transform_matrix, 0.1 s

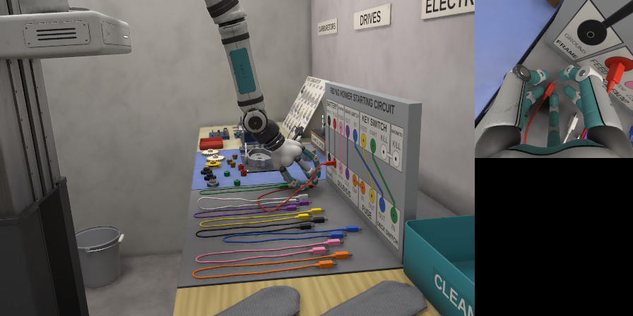R 642 232 26, 62 3 -79, -20 -96 -19, 38, tips 0 -27 147, 26 -9 147, 16 22 147, -15 22 147, -25 -9 147. Base. Camera 375 -941 416, 5 97 -25, 100 -6 -6
matrix: 0.763 -0.196 0.616 0.642 -0.272 -0.962 0.032 0.232 0.587 -0.192 -0.787 0.026; gripper: 0.038; thumb: 0.000 -0.027 0.147; index: 0.026 -0.009 0.147; middle: 0.016 0.022 0.147; ring: -0.015 0.022 0.147; little: -0.025 -0.009 0.147
base: 0.000 0.000 0.000

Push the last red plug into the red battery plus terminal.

matrix: 0.762 -0.195 0.617 0.643 -0.272 -0.962 0.032 0.232 0.587 -0.192 -0.786 0.024; gripper: 0.025; thumb: 0.000 -0.020 0.147; index: 0.019 -0.006 0.147; middle: 0.012 0.016 0.147; ring: -0.011 0.015 0.147; little: -0.018 -0.006 0.147
